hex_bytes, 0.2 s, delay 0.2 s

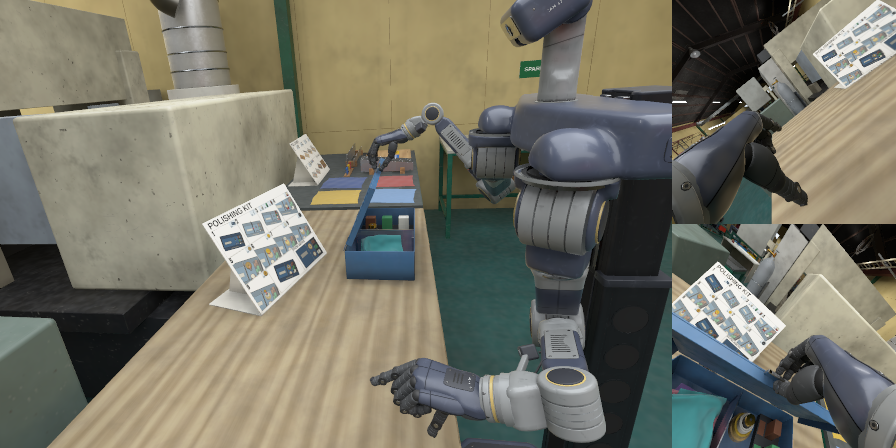R 120 282 1272, -33 94 7, -93 -34 17, 7, tips 15 35 125, 21 57 125, 4 57 125, -12 58 121, -28 60 109. L 72 492 472, -55 79 25, 72 61 -33, 71, tips 15 12 123, 15 -104 124, 6 -43 74, -10 -40 66, -22 -39 59. Base. Camera 603, -3 35 94, 100 8 0

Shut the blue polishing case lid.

80672982274981380CF038008008008008008008008008008008008008008008008018027FC800800800438800800800800800800800800800800800800800800800800800800
